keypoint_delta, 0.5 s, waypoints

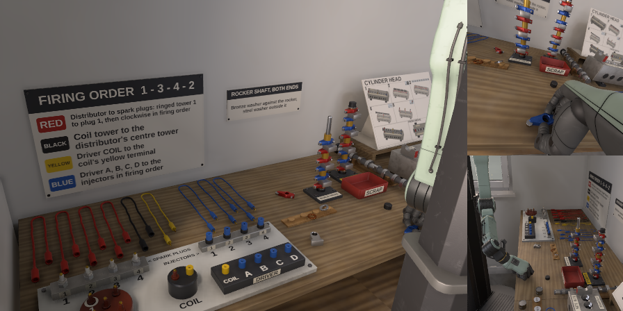R 566 702 996, -33 94 -4, -10 0 100, 9, tips 22 35 128, 24 73 130, 8 53 88, -13 49 78. Base. Camera 1501, 1 41 91, 100 -2 0

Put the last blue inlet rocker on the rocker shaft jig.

R481438523497500509500500492t500507497i501492497m500500492r500501493 B500500500
